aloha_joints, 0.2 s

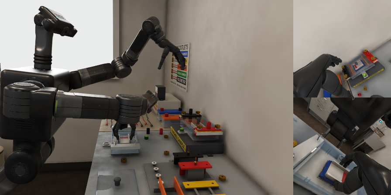R joints 89 -9 -92 61 124 -100 -109, 358 113 44, -9 1 -100, -100 -2 9, 47, tips 15 15 124, 24 77 125, 6 77 125, -10 43 56, -22 42 51. L joints 108 22 -51 74 58 -108 39, 587 146 386, 0 0 -100, -100 0 0, 96, tips 15 12 123, 21 -106 124, 4 -106 125, -13 -107 122, -28 -104 102. Torso joints 221. Base. Camera 326 -903 442, 13 97 -19, 99 -13 3
[1.887, 0.378, -0.896, 1.297, 1.011, -1.894, 0.683, 1.00, 0.015, 0.012, 0.123, 0.021, -0.106, 0.124, 0.004, -0.106, 0.125, -0.013, -0.107, 0.122, -0.028, -0.104, 0.102, 1.553, -0.158, -1.605, 1.073, 2.162, -1.740, -1.894, 0.49, 0.015, 0.015, 0.124, 0.024, 0.077, 0.125, 0.006, 0.077, 0.125, -0.010, 0.043, 0.056, -0.022, 0.042, 0.051, 0.221, 0.000, 0.000, 0.000]

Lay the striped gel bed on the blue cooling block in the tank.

[1.887, 0.378, -0.896, 1.297, 1.011, -1.894, 0.683, 1.00, 0.015, 0.012, 0.123, 0.021, -0.106, 0.124, 0.004, -0.106, 0.125, -0.013, -0.107, 0.122, -0.028, -0.104, 0.102, 1.553, -0.158, -1.605, 1.073, 2.162, -1.740, -1.894, 0.55, 0.015, 0.013, 0.125, 0.024, 0.081, 0.125, 0.006, 0.079, 0.125, -0.011, 0.042, 0.056, -0.021, 0.041, 0.051, 0.221, 0.000, 0.000, 0.000]
